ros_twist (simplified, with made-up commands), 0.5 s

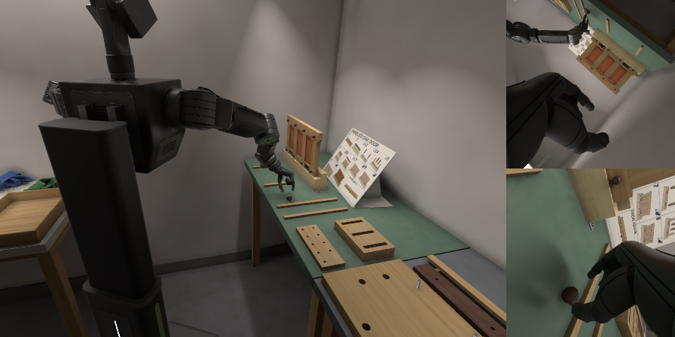R 549 -393 52, -40 -25 -88, 52 -85 0, 25, tips 12 14 104, 12 65 106, 5 37 62, -8 34 56, -18 33 50. L 631 338 336, 94 -33 -1, 33 93 18, 22, tips 12 -16 104, 13 -63 105, 6 -36 62, -8 -34 55, -17 -32 50. Base. Camera -575 -554 640, 88 26 -39, 28 -96 0

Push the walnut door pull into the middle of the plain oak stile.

right_twist: {linear: {x: -0.003, y: -0.004, z: -0.004}, angular: {x: 0.00, y: 0.00, z: 0.00}}
right_gripper: {position: 0.024}
right_thumb: {thumb_x: 0.000, thumb_y: 0.000, thumb_z: 0.000}
right_index: {index_x: 0.000, index_y: 0.000, index_z: 0.000}
right_middle: {middle_x: 0.000, middle_y: 0.000, middle_z: 0.000}
right_ring: {ring_x: 0.000, ring_y: 0.000, ring_z: 0.000}
right_little: {little_x: 0.000, little_y: 0.000, little_z: 0.000}
left_twist: {linear: {x: 0.000, y: 0.000, z: 0.000}, angular: {x: 0.00, y: 0.00, z: 0.00}}
left_gripper: {position: 0.022}
left_thumb: {thumb_x: 0.000, thumb_y: 0.000, thumb_z: 0.000}
left_index: {index_x: 0.000, index_y: 0.000, index_z: 0.000}
left_middle: {middle_x: 0.000, middle_y: 0.000, middle_z: 0.000}
left_ring: {ring_x: 0.000, ring_y: 0.000, ring_z: 0.000}
left_little: {little_x: 0.000, little_y: 0.000, little_z: 0.000}
cmd_vel: {linear: {x: 0.000, y: 0.000}, angular: {z: 0.000}}
